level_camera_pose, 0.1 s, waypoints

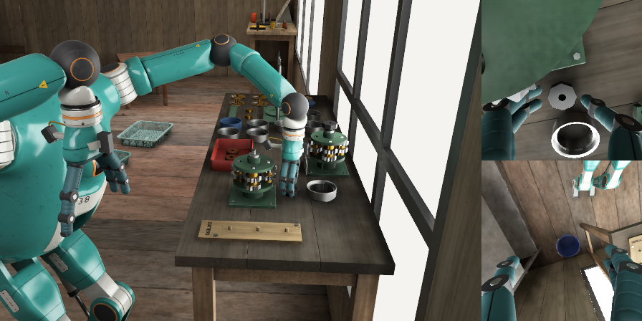R -241 386 685, 1 100 0, 33 -1 94, 126, tips 0 -75 146, 12 74 147, -12 74 147. L 147 600 1181, 0 100 0, 33 -1 94, 59, tips 0 38 145, 12 -38 147, -12 -39 147. Base. Camera 633, 0 41 91, 100 -1 0
R440596421501600500533499594126t500500500i500500500m500500500 L537650545500600500533499594059t500500500i500500500m500500500 B500500500

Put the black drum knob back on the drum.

R440596421500600500533500594126 L537653545501600500533499594033t500487500i500515500m500515500
